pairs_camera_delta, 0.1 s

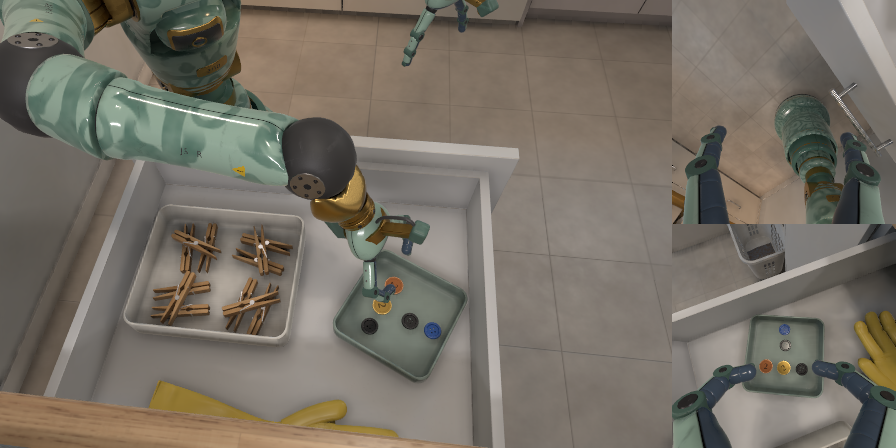R 69 51 502, 49 61 62, -41 79 -45, 37, tips 0 -24 84, 0 24 85. L 128 -233 617, 1 50 87, -78 55 -30, 83, tips 0 50 96, 0 -49 97. Camera 591, -1 -50 -87

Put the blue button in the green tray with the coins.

R: position x=+0 y=+1 z=-1 grip=+1 thumb thumb_x=+0 thumb_y=+0 thumb_z=+0 index index_x=+0 index_y=+0 index_z=+0 | L: position x=+0 y=+0 z=+0
